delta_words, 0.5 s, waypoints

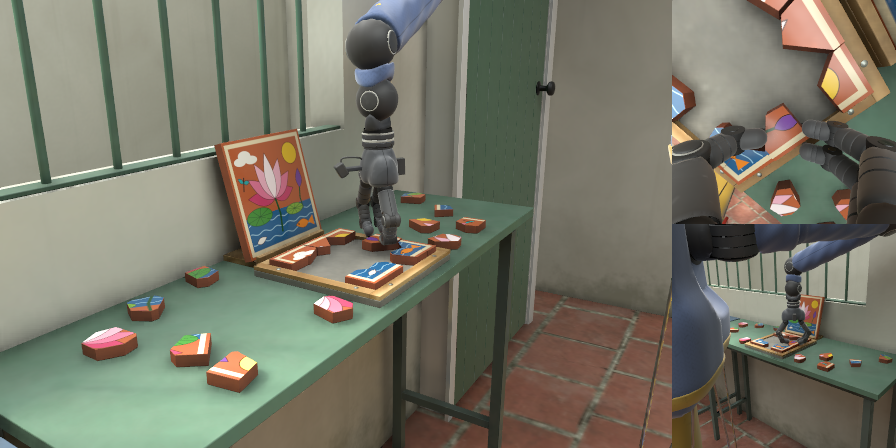R 79 356 1099, 2 100 -1, -21 1 98, 39, tips 0 -31 159, 15 30 161, -15 30 160. Base. Camera 1189, -1 28 96, 100 2 0

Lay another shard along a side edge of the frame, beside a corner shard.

R right 1 down 1 open 5t500497500i500503500m500503500 B500500500
